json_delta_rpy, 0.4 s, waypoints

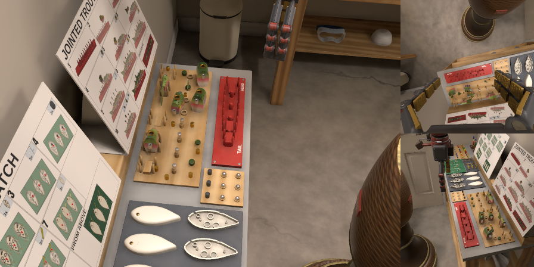R 463 -191 289, 0 0 -100, 0 100 0, 132. Base. Camera 426 599 852, 17 -63 -76, -96 -28 2

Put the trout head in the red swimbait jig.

{"arm": {"position": {"x": -0.9, "y": -0.2, "z": 0.2}, "rotation": {"roll": 0.1, "pitch": 0.0, "yaw": 0.0}}, "base": {"forward": 30.1, "left": -33.8, "turn_left": 0.0}}
